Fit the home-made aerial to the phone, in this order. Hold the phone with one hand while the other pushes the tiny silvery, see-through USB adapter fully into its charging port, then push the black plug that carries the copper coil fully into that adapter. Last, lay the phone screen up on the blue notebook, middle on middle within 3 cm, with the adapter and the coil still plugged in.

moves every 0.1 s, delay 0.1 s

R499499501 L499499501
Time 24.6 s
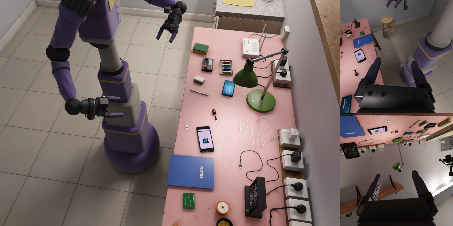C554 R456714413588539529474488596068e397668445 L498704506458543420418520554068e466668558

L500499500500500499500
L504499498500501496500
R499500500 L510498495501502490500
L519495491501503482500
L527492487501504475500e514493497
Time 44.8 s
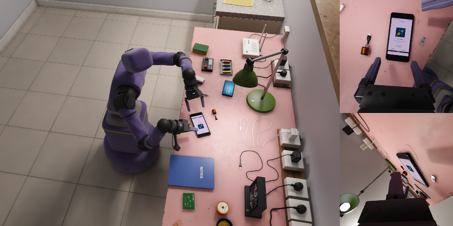C554 R539768420585548521447580529000e474794413 L541771451524581446404510472068e519754529

R488498517479478489500 L499499485
R491499514484483492500 L498499489
R495499509491491496500 L498499494
R498499504497497499500
hold
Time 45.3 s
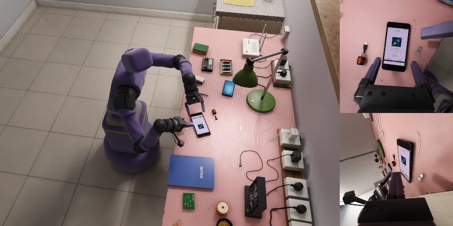C554 R535768426584544533458590488000e468796411 L541771444524581446405510472068e518753521

hold
hold
hold
L498499502
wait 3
R501504502500500500524 L498505502
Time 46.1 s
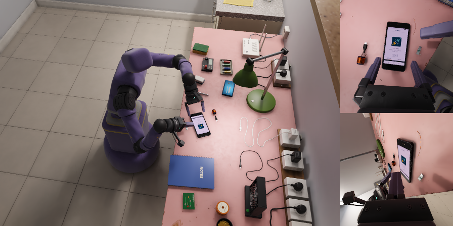C554 R535768426583544533458590488000e468796411 L541771444525580446405510472068e518753521

R503508503500501500500 L497510502
R504508504 L498512502500501500500
R503507503 L499510502
R501504502 L499506501
hold
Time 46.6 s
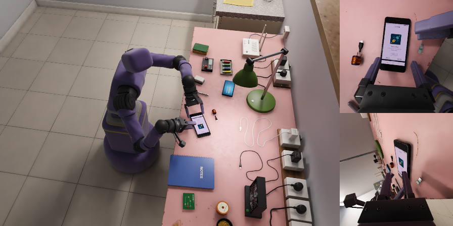C554 R537772427584544533457590488024e467798413 L540776445524580446404510473068e518756523

hold
hold
L499504501
L500509501
L502507501
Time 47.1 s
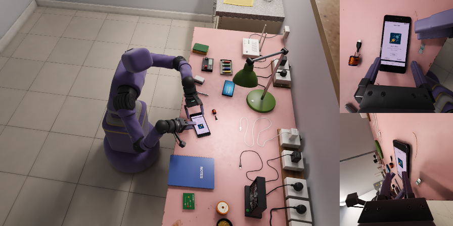C554 R537772427584544533457590488024e467798413 L540778444524581446404510473068e518756523

L504504502
L502503502
L500503502
L499502501
hold
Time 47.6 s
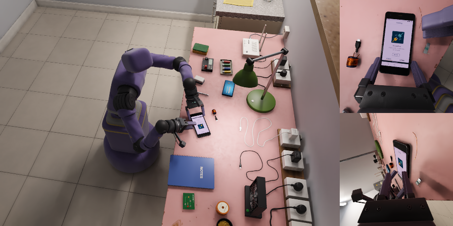C554 R537772427584544533457590488024e467798413 L542780445524580446404511473068e518758523

hold
L499502501500500500496
hold
L499502501500500501500
hold
hold
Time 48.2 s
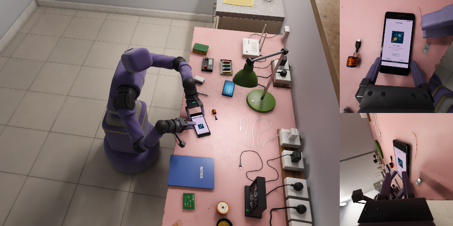C554 R537772427584544533457590488024e467798413 L542781445525580446404512473065e518758523

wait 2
L500500501499500505500
L500499501497500510500
L500498501496500514500
L501497502496500518500
L501497502496500519500
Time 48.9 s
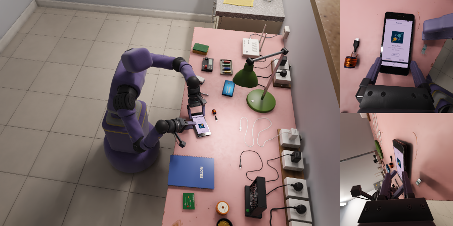C554 R537772427584544533457590488024e467798413 L542779445512580442404496473065e518759523

L502497502495500518500
L502498502496500516500
L501499501497499513500
L500500501498499508500
hold
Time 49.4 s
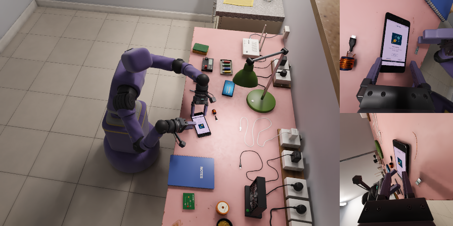C554 R537772427584544533457590488024e467798413 L544777445491577436408469475063e517759519

hold
L499502501500500501505
L499498501
L499495501501500500500
L497496501502500495500
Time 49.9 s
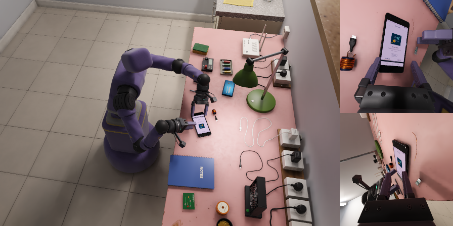C554 R537772427584544533457590488024e467798413 L544776445490576436409466475068e517759519

L495499502503500489500
L494502502504501483500
L494504501505501479500
L495504501505501480500
L495503501504501483500
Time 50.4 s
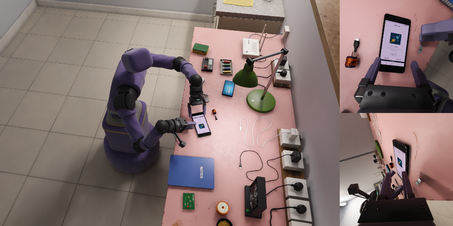C554 R537772427584544533457590488024e467798413 L542777445512581442404495474068e518757522

L496501501502501491500
L498500501
L499500501500500500500
hold
L499500501
L501502502500501500500
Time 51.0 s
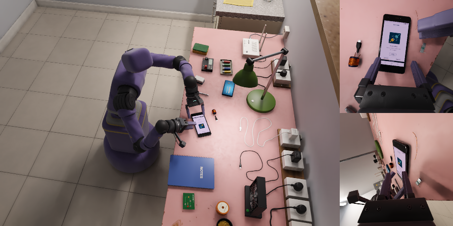C554 R537772427584544533457590488024e467798413 L541778445520581444403507475068e518757523

L503504502
L504504502
L504503502
L502503502
L500505502
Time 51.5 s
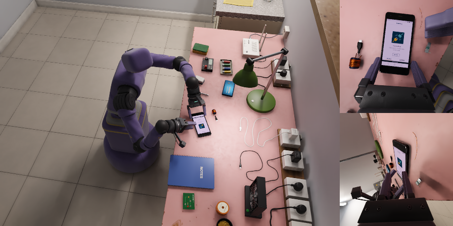C554 R537772427584544533457590488024e467798413 L544780445520581444403507476068e518758523

hold
hold
L499504502501500501496
hold
hold
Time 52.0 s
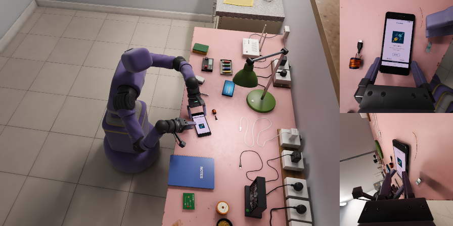C554 R537772427584544533457590488024e467798413 L543780445521580444403509476066e518758524

hold
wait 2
L500502501500500504500
L501501502499500508500
L501500502498500512500
L501499501497500514500
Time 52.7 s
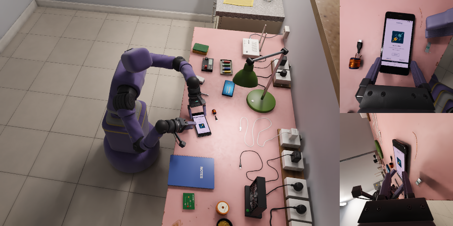C554 R537772427584544533457590488024e467798413 L544780446517581443403504477065e518758523

L500501501498500510500
hold
hold
hold
L501501501499499509500
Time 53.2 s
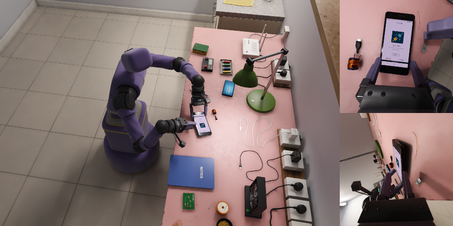C554 R537772427584544533457590488024e467798413 L544779446507580441403491477065e518758522

L503499501497499517500
L503498502496500520500
L503499502496500518500
L501501501498500511500
L499503501
